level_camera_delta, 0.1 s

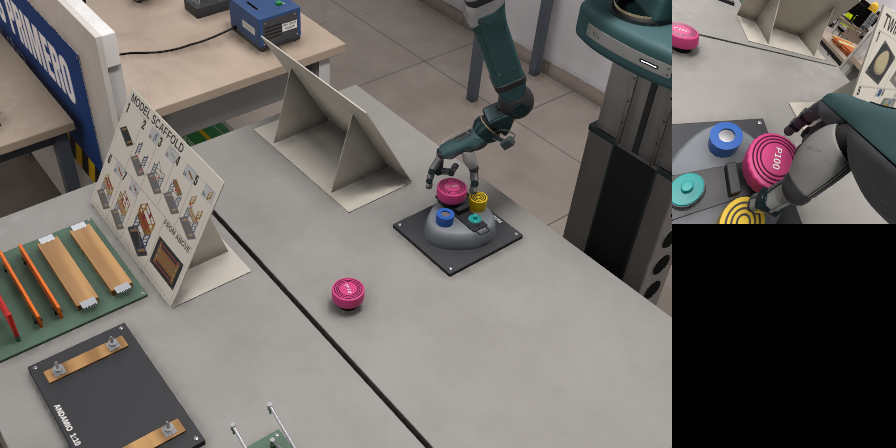R 263 1165 1467, -4 97 -22, -98 0 18, 56, tips 15 -2 124, 15 95 125, 7 43 73. Base. Camera 1269, 0 66 75, 100 0 0

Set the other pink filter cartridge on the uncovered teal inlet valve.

R497483494501496501499t500500500i500500500m500500500 B500500500
